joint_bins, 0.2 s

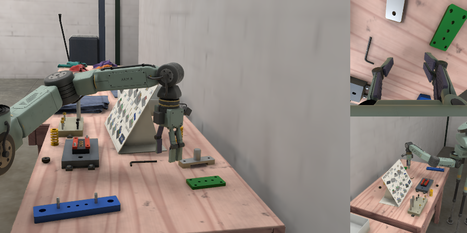R joints -43 105 79 95 -107 -100 123, 734 -53 82, -1 1 -100, 6 -100 -1, 74. Torso joints 599. Base. Camera 79 -1000 497, 56 79 -25, 82 -58 4

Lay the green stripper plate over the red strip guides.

154 125 136 104 135 130 157 157 129 128 128 128
